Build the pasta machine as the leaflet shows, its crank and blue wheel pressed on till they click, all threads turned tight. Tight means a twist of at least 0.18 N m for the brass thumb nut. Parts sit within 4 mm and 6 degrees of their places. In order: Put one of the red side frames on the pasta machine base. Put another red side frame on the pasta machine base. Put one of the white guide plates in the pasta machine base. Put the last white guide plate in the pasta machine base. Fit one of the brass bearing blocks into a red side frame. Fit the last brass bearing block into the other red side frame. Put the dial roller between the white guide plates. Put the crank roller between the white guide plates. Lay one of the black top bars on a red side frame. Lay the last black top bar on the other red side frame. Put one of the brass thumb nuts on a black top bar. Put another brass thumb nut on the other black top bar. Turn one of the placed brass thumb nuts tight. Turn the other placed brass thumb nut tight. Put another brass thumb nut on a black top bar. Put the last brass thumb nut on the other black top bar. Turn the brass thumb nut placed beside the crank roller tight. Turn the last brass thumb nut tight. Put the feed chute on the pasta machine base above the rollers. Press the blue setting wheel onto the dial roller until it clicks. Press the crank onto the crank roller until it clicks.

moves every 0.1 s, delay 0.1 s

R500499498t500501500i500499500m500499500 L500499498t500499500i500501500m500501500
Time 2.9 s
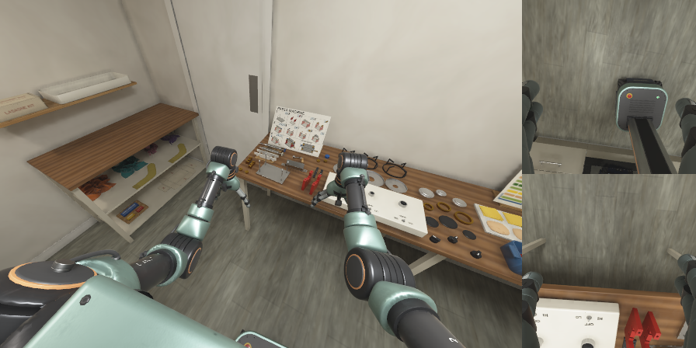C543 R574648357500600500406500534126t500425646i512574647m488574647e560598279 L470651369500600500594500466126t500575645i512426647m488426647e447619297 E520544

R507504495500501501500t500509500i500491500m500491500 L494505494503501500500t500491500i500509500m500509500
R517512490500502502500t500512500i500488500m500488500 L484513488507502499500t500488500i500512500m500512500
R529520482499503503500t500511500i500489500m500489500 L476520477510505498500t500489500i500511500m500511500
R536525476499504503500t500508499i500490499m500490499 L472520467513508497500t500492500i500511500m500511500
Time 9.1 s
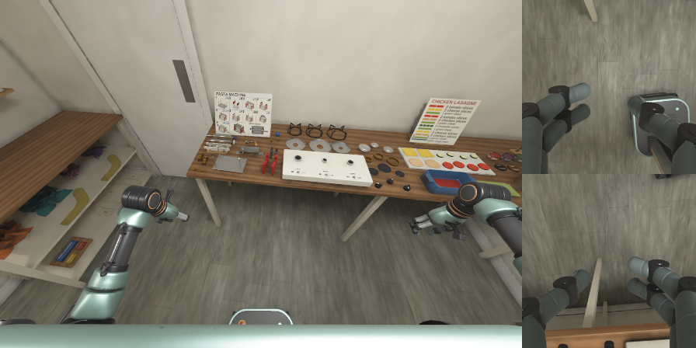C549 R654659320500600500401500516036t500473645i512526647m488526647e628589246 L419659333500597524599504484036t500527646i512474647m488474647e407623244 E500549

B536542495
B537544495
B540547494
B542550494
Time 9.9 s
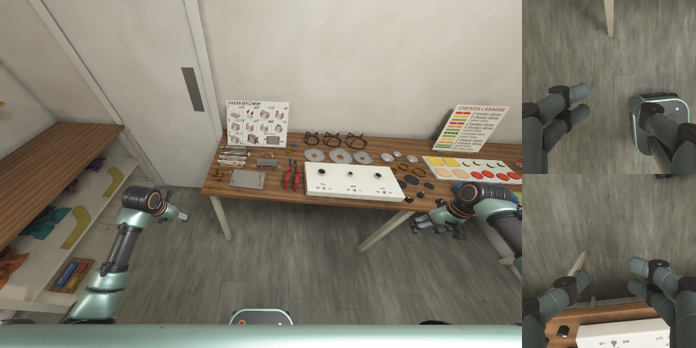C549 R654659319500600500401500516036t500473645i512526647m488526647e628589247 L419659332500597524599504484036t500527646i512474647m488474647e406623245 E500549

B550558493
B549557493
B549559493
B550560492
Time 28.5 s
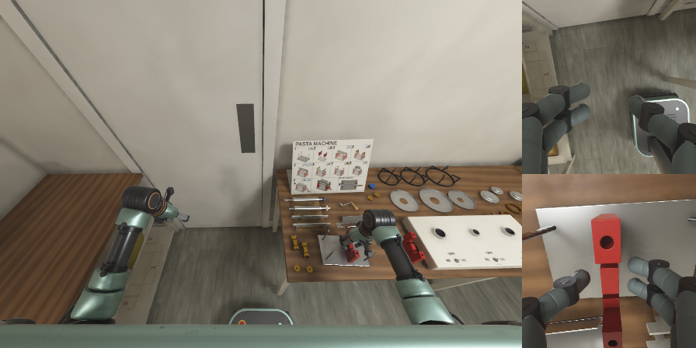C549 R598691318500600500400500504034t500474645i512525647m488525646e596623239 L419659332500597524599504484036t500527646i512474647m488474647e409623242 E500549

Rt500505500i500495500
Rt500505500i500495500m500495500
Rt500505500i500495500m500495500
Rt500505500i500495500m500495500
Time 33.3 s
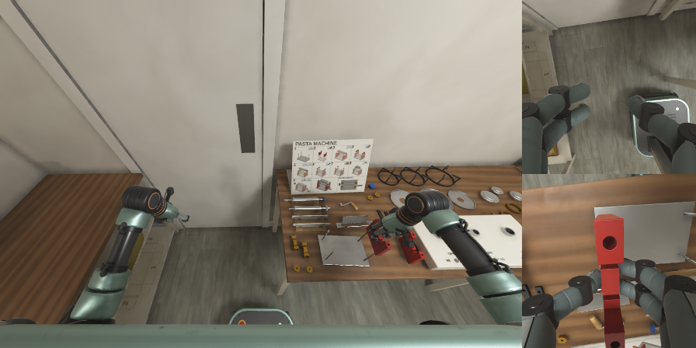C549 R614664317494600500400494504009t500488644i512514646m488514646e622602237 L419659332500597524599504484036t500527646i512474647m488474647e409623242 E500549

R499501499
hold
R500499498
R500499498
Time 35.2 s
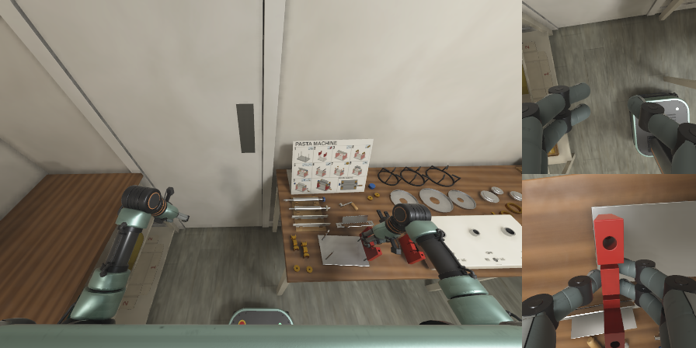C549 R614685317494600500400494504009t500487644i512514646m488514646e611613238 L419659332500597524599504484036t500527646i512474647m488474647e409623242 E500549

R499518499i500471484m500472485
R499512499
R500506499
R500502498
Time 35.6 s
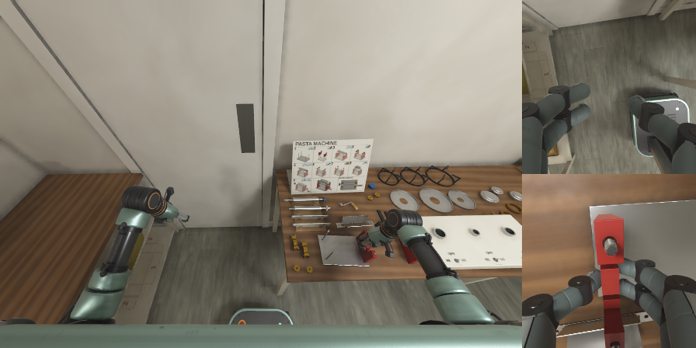C549 R614691317494600500400494504009t500487644i512514646m488514646e608615239 L419659332500597524599504484036t500527646i512474647m488474647e409623242 E500549

hold
R500500499
hold
hold
Rt500523488i500478489m500478490
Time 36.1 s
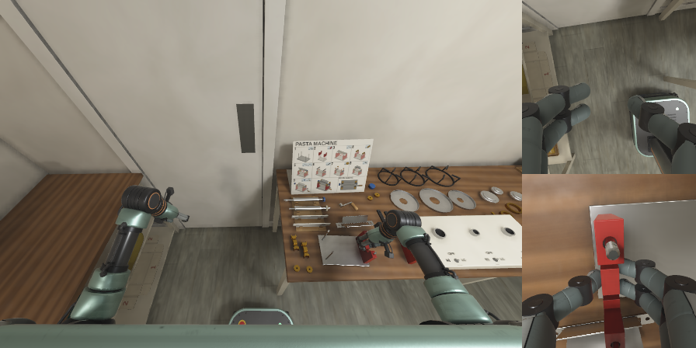C549 R614691317495600500400495504011t500486644i512514647m488514646e608616240 L419659332500597524599504484036t500527646i512474647m488474647e410623242 E500549

Rt500508497i500492497m500492497
Rt500499500i500501500m500501500
Rt500498500i500502500m500502500
Rt500497500i500503500m500503500
Rt500496500i500503500m500504500
Rt500494500i500505500m500505500
R499499499t500495501i500504500m500503500
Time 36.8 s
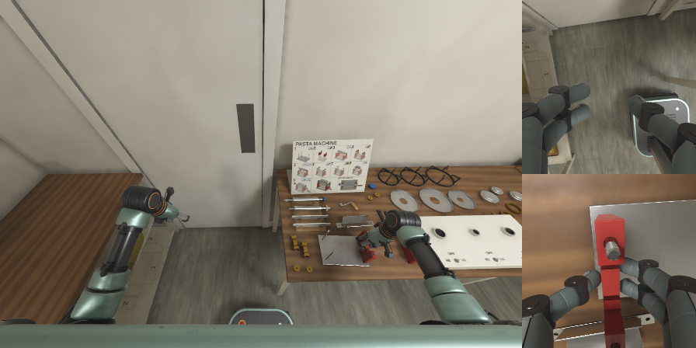C549 R614692317495600500400495504018t500483645i512518647m488518646e607616240 L419659332500597524599504484036t500527646i512474647m488474647e409623242 E500549

Rm500502500
Ri500501500
hold
R500499499
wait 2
R500488499t500495500i500505500m500505500
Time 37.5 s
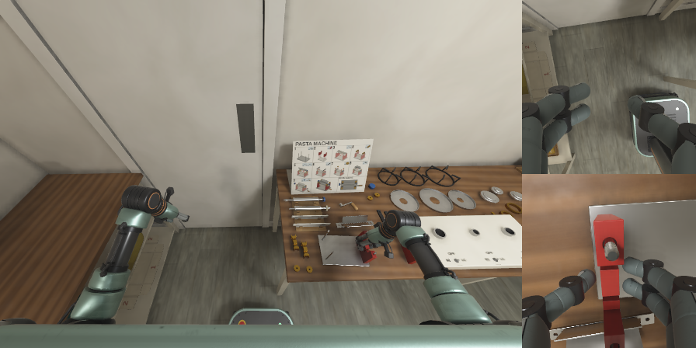C549 R614692317494600500400494504025t500478646i512521647m488521647e607616240 L419659332500597524599504484036t500527646i512474647m488474647e409623242 E500549

R501475499
R510464498t500495500
R522459498
R538461499499500501500t500499500
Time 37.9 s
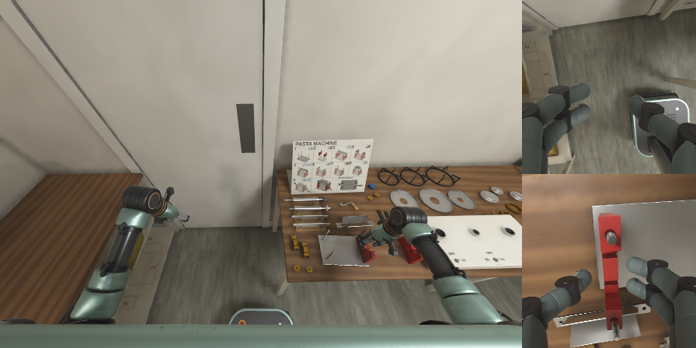C549 R617681317495600500400495504035t500473646i512526647m488525647e617608238 L419659332500597524599504484036t500527646i512474647m488474647e410623242 E500549

R550467499499501501500
R556473500501502501500
R558478501503503500500
R559485502506504499500
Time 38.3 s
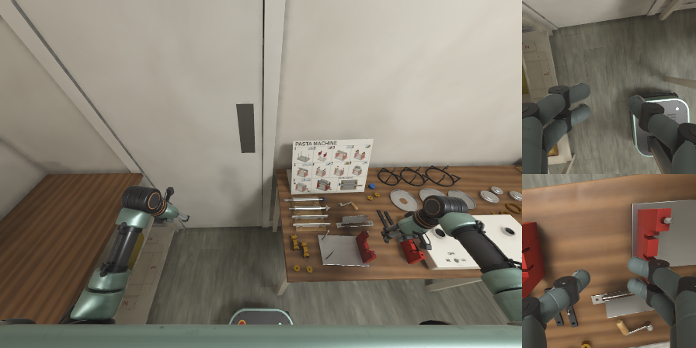C549 R637668317494600501400494506036t500473646i512526647m488526647e628593240 L419659332500597524599504484036t500527646i512474647m488474647e409623242 E500549

R559492502508504498500
R551507500509504496500
R540521498508504495500
R525530496506502495500
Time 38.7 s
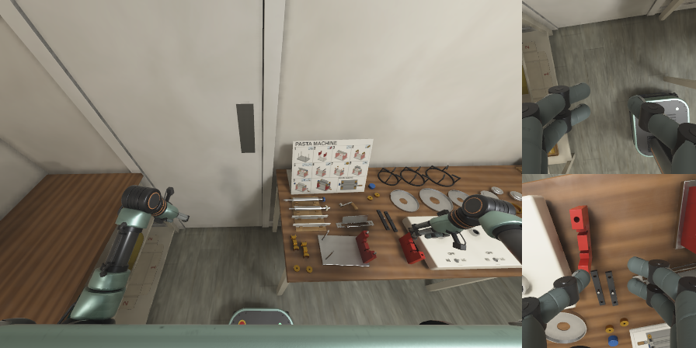C549 R661668318497599512401496511036t500473646i512526647m488526647e630590241 L419659332500597524599504484036t500527646i512474647m488474647e409623242 E500549

R509530496504500496500
R500525496503500497500
R497516497
R497507498
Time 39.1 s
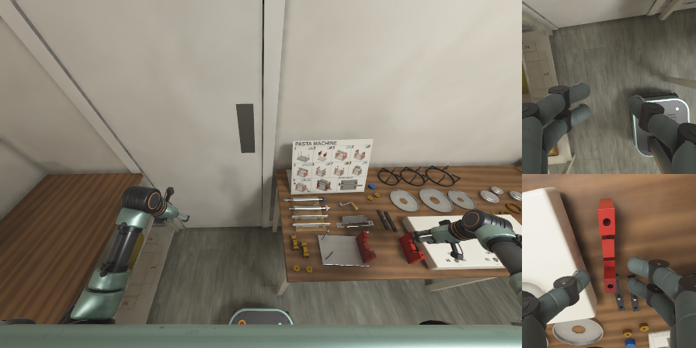C549 R665680317501598517401499512036t500473646i512526647m488526647e627595242 L419659332500597524599504484036t500527646i512474647m488474647e409623242 E500549

hold
hold
R500507499
R501516499500500499500
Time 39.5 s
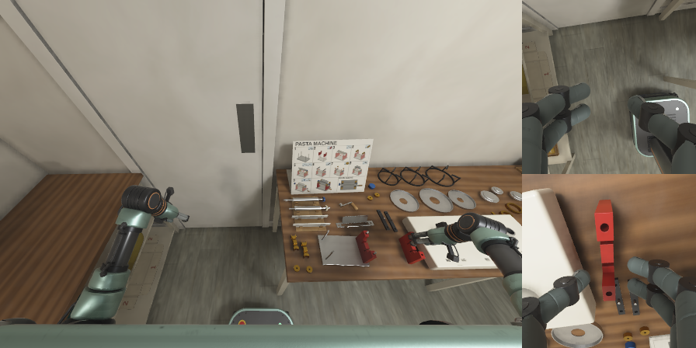C549 R665681317502598517401500512036t500473646i512526647m488526647e626597243 L419659332500597524599504484036t500527646i512474647m488474647e409623242 E500549

R500524500
R499527500
R499528499
R499526499
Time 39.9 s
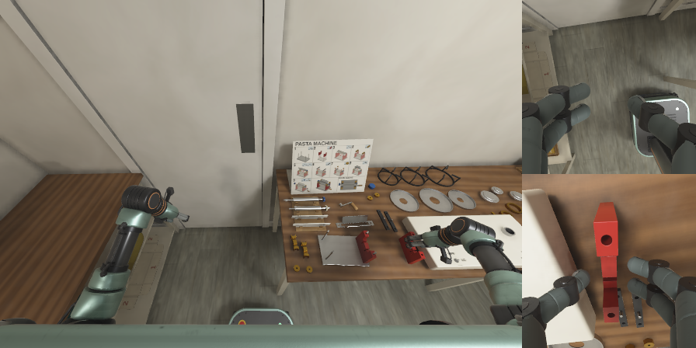C549 R666692317502598517401500512036t500473646i512526647m488526647e620602249 L419659332500597524599504484036t500527646i512474647m488474647e409623242 E500549

R499519499
R499511499
R500504499
hold
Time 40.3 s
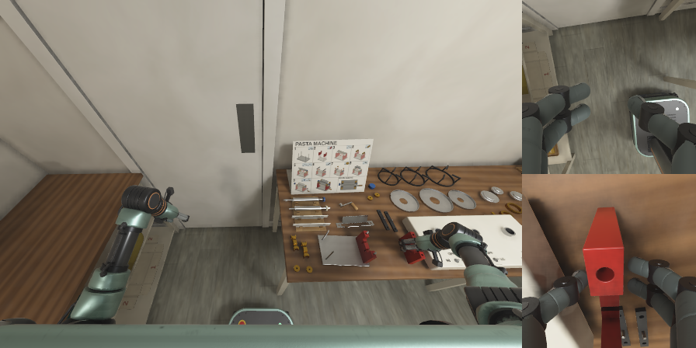C549 R666699317502598517401500512036t500473646i512526647m488526647e617604255 L419659332500597524599504484036t500527646i512474647m488474647e409623242 E500549

hold
Rt500504500i500495500m500496500
Rt500505500m500495500
Rt500505500i500495500m500495500
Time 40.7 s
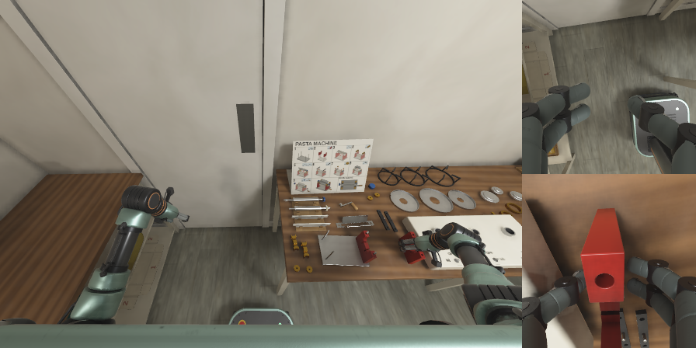C549 R666700317503598517401501512030t500476646i512523647m488523647e617604255 L419659332500597524599504484036t500527646i512474647m488474647e409623242 E500549

Rt500505500i500495500m500495500
Rt500505500i500495500m500495500
Rt500505500i500495500m500495500
Rt500505500i500495500m500495500
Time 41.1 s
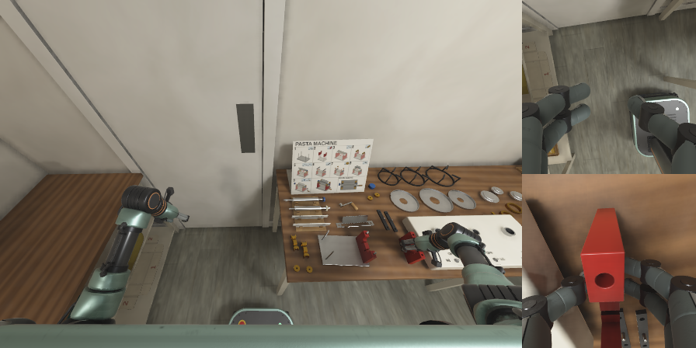C549 R666699317503598517401501512017t500482646i512517647m488517647e617604255 L419659332500597524599504484036t500527646i512474647m488474647e409623242 E500549

Rt500505500i500495500m500495500
Rt500505500i500494500m500495500
Rt500501499i500498499m500499499
Rt500514493i500489495m500490495
Rt500526485i500479489m500480490
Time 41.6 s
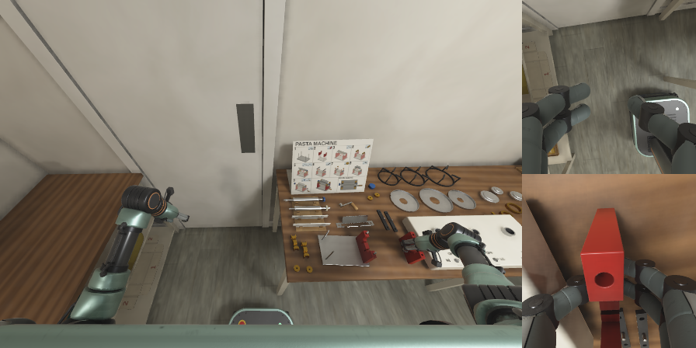C549 R666699317503598517401501512013t500484646i512515647m488515647e617604255 L419659332500597524599504484036t500527646i512474647m488474647e409623242 E500549

Rt500534478i500473485m500473486
Rt500533479i500474486m500474487
Rt500532480
Rt500531481
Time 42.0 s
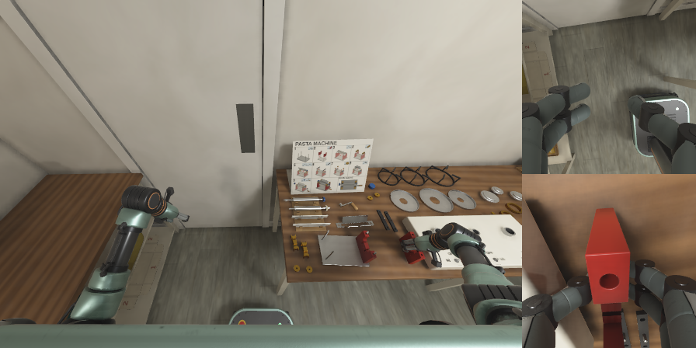C549 R665700317503598517401500512009t500487644i512513646m488513646e617604255 L419659332500597524599504484036t500527646i512474647m488474647e409623242 E500549

hold
hold
hold
R499497499
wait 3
R499485499
R496473502
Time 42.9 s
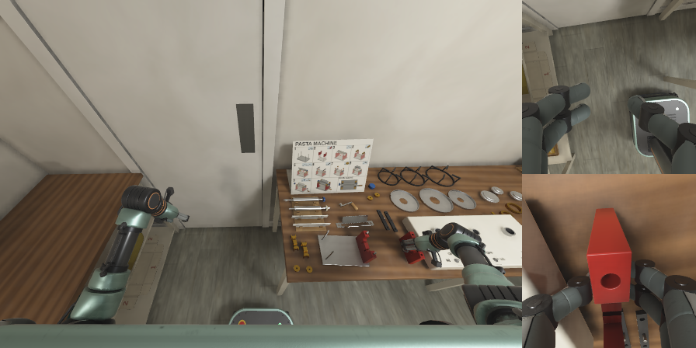C549 R665699317502598517401500512009t500487644i512513646m488513646e618604253 L419659332500597524599504484036t500527646i512474647m488474647e409623242 E500549

R483466511501499502500
R467465521501499505500
R456465526500498505500
R450465526500498505500
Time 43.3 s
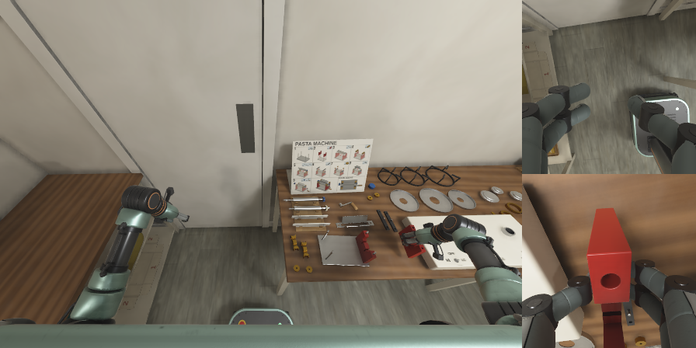C549 R656686324499598518401497511009t500487644i512513646m488513646e621602247 L419659332500597524599504484036t500527646i512474647m488474647e409623242 E500549

R447466521500497505500
R444466516499497504500
R442466509498497503500
R442466504498497502500
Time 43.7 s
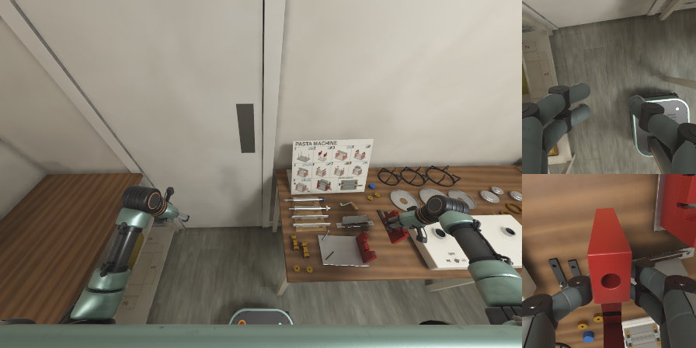C549 R635673332493598516401492507009t500487644i512513646m488513646e621603245 L419659332500597524599504484036t500527646i512474647m488474647e409623242 E500549

R442465498499497501500
R441466493499497500500
R442468487499498499500
R442469482500499498500
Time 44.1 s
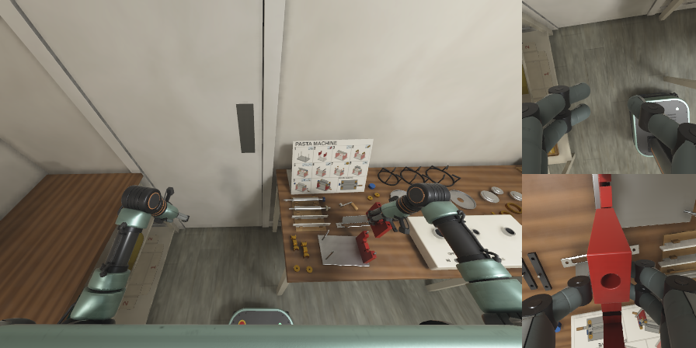C549 R611659331492599514400492504009t500487644i512513646m488513646e618606242 L419659332500597524599504484036t500527646i512474647m488474647e409623242 E500549

R445476476502501497500
R450485474503501496500
R463500476502501497500
R477514481501502498500
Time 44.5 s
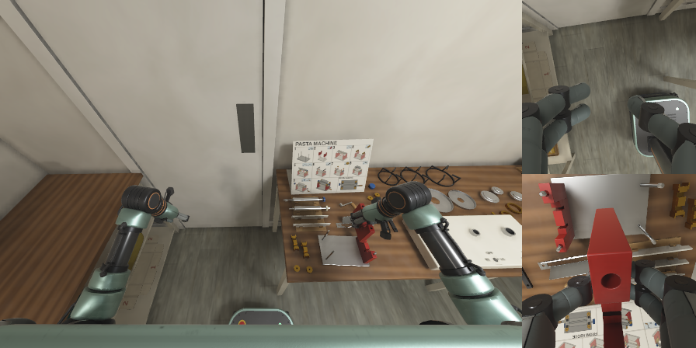C549 R588652321498598517400497505009t500487644i512513646m488513646e610614236 L419659332500597524599504484036t500527646i512474647m488474647e409623242 E500549

R489520486500501498500
R496516492
R499508496
hold
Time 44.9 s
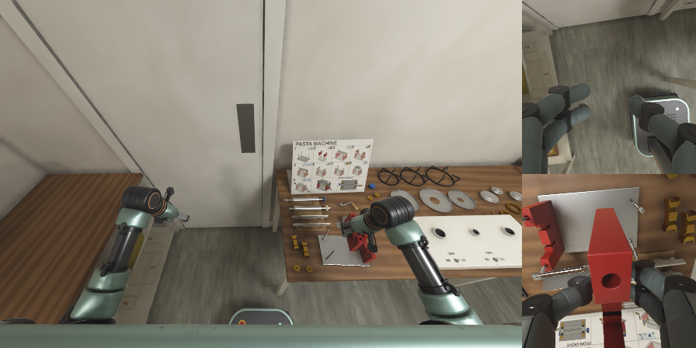C549 R585659317500598517400499506009t500487644i512513646m488513646e604618231 L419659332500597524599504484036t500527646i512474647m488474647e410623242 E500549

R500499499
hold
hold
hold
hold
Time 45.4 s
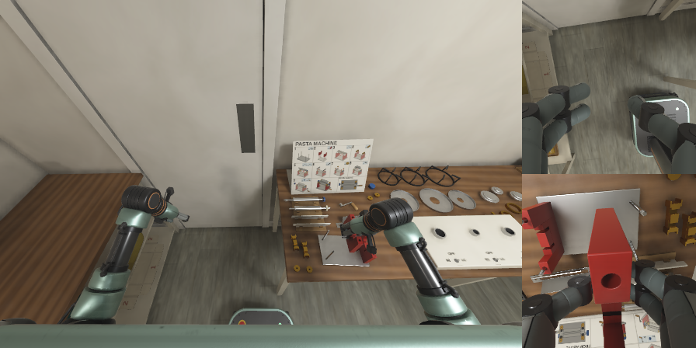C549 R585659317500598517400499506009t500487644i512513646m488513646e604618231 L419659332500597524599504484036t500527646i512474647m488474647e409623242 E500549

R500499499
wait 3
Rt500531482i500473486 B500504501
B500517502
B500532504
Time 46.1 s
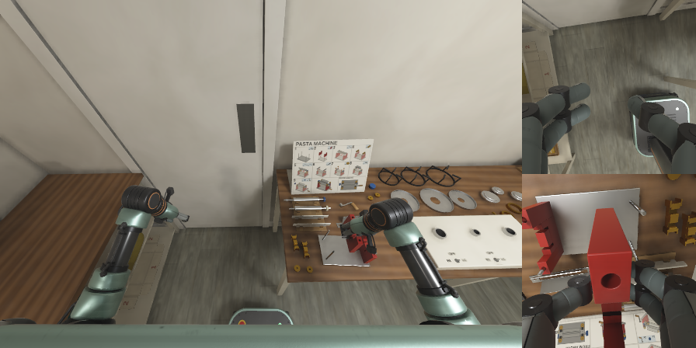C549 R584660317499599517400498506009t500487644i512513646m488513646e602618231 L418659332499597524599505484036t500527646i512474647m488474647e408623242 E500549

B499544506
B499547507
B499539506
B500523503
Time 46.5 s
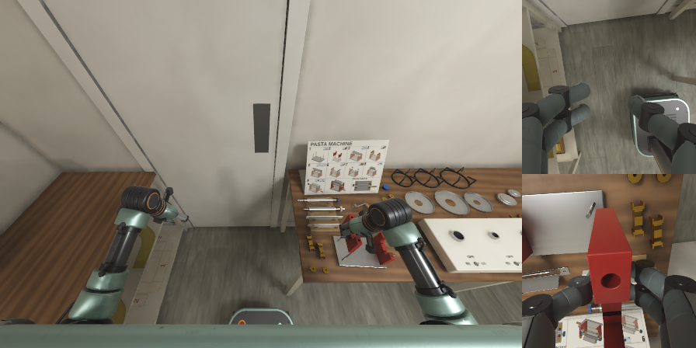C549 R586659317501598517400500506009t500487644i512513646m488513646e606619231 L420660332501597524599503484036t500527646i512474647m488474647e412623242 E500549

hold
hold
hold
hold
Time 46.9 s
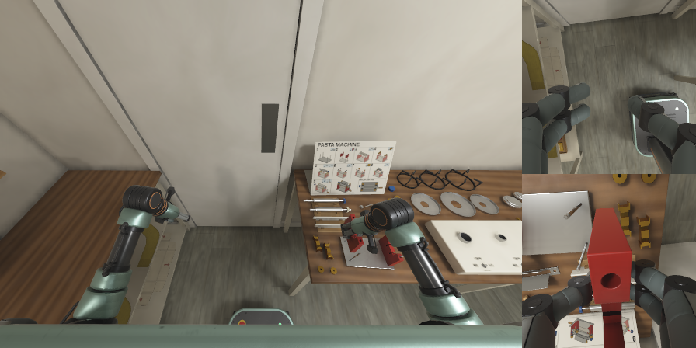C549 R585660317500599517400499506009t500487644i512513646m488513646e603618231 L419659332500597524599504484036t500527646i512474647m488474647e408624242 E500549

hold
hold
hold
hold
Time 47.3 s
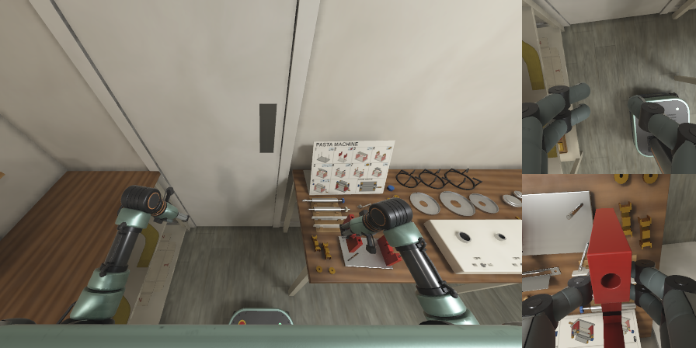C549 R586659317500598517400499506009t500487644i512513646m488513646e605618231 L420660332500597524599504484036t500527646i512474647m488474647e411623242 E500549

R505500499
hold
R501500499
R498506499
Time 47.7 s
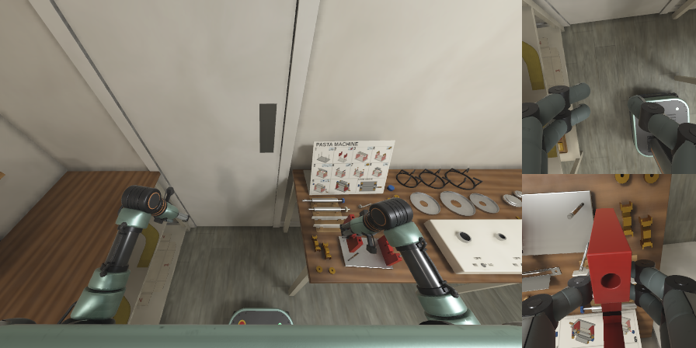C549 R585660317500598517400499506009t500487644i512513646m488513646e603618231 L419659332500597524599504484036t500527646i512474647m488474647e408623242 E500549

R498513499
R499515499
R500513499
R501508499
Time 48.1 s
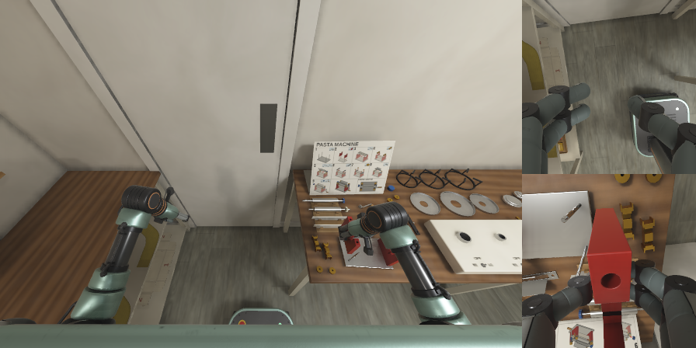C549 R586666317500599517400499506009t500487644i512513646m488513646e600620230 L419659332500597524599504484036t500527646i512474647m488474647e410623242 E500549

hold
hold
hold
hold
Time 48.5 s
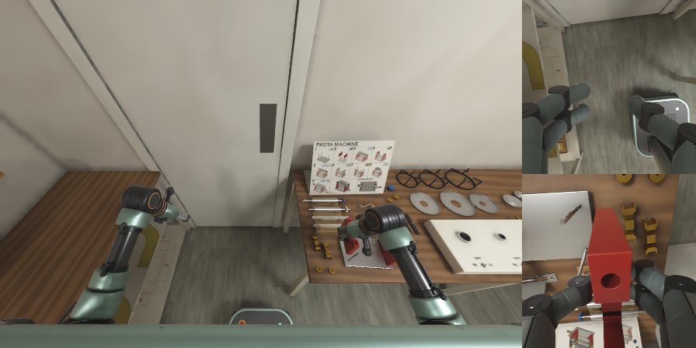C549 R586667317500598517400499506009t500487644i512513646m488513646e599621230 L419659332500597524599504484036t500527646i512474647m488474647e409623242 E500549

R500498498
R505498498
R512499498500500501500
R520500498
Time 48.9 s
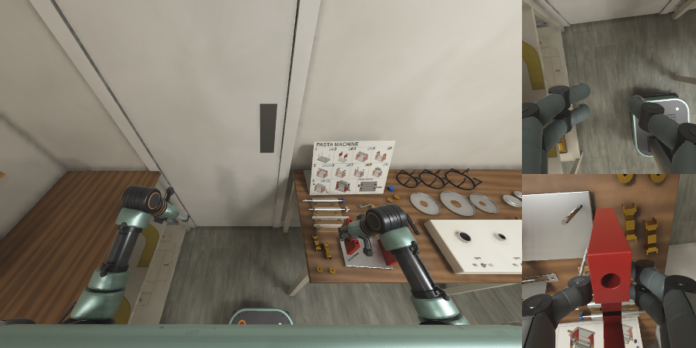C549 R588667317500599517400499506009t500487644i512513646m488513646e603619229 L419659332500597524599504484036t500527646i512474647m488474647e410623242 E500549

R525501498501500502500
R524501498501500502500
R517502498
R509501498
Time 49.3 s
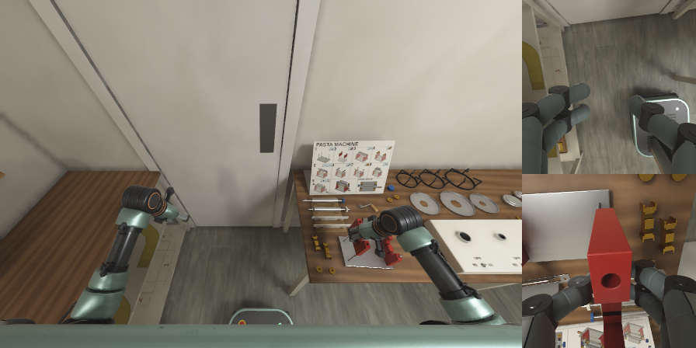C549 R597668317497598518400496506009t500487644i512513646m488513646e614610228 L419659332500597524599504484036t500527646i512474647m488474647e409623242 E500549

hold
R499498499500500500500
hold
hold
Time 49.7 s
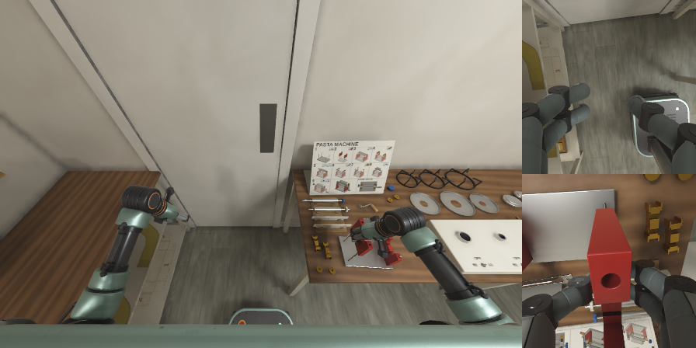C549 R598668317497598518400496506009t500487644i512513646m488513646e615609228 L419659332500597524599504484036t500527646i512474647m488474647e409623242 E500549

hold
R500499498
R499499498
hold
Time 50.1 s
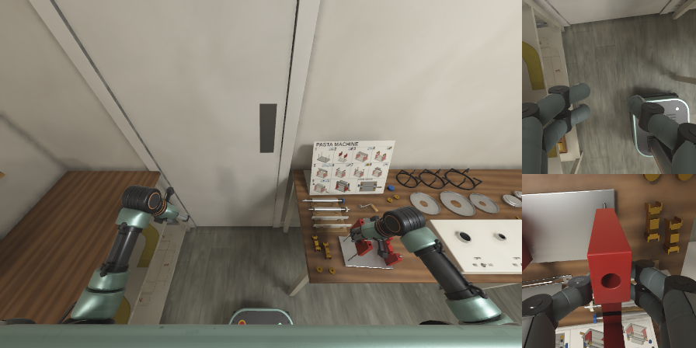C549 R597669317497598518400496506009t500487644i512513646m488513646e615609228 L419659332500597524599504484036t500527646i512474647m488474647e409623242 E500549

hold
hold
R500499500
R500500500t500530482i500472485m500473486
R500500499499500500500
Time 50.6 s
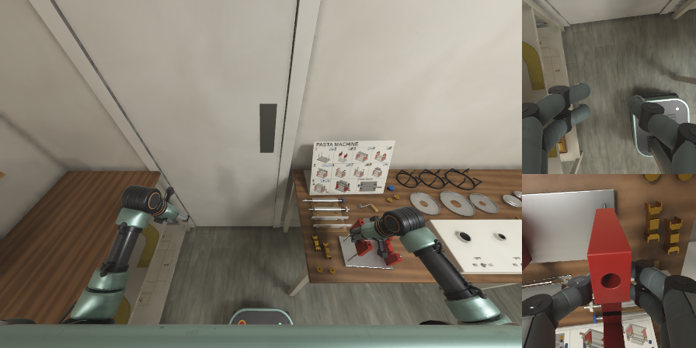C549 R597669317497598518400496506009t500487644i512513646m488513646e614610228 L419659332500597524599504484036t500527646i512474647m488474647e409623242 E500549

R499500499
R499501499
R499501499
R500500499
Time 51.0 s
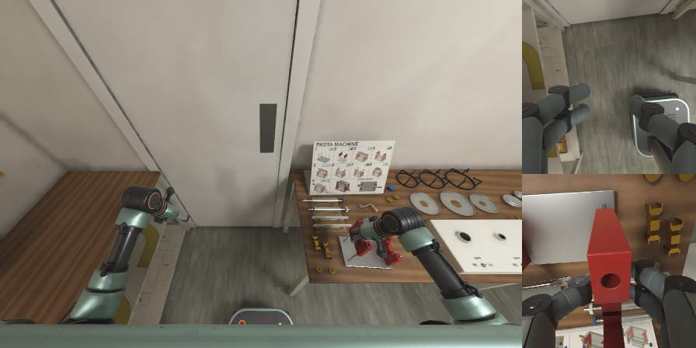C549 R597670317497599517400496506009t500487644i512513646m488513646e613611228 L419659332500597524599504484036t500527646i512474647m488474647e409623242 E500549

R500499499
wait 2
R499501499
R499505499
R500513499
